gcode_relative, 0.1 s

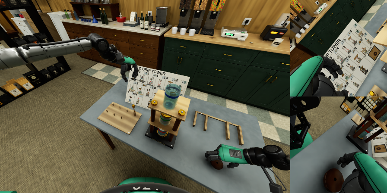R 235 -374 770, 0 0 -100, 37 93 0, 84, tips 15 -3 125, 24 96 126, 6 97 126, -10 40 66, -21 39 60. L 560 80 1062, 1 0 -100, -69 72 -1, 36, tips 15 -21 124, 24 -73 125, 6 -72 126, -10 -40 66, -22 -39 59. Base. Head 0 43. Camera 104 0 1387, 70 0 -72, 0 -100 0

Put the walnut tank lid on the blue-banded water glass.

T1 G91 G1 X0.1 Y-0.1 Z-0.9 A0.0 B0.0 C0.0 S84.4
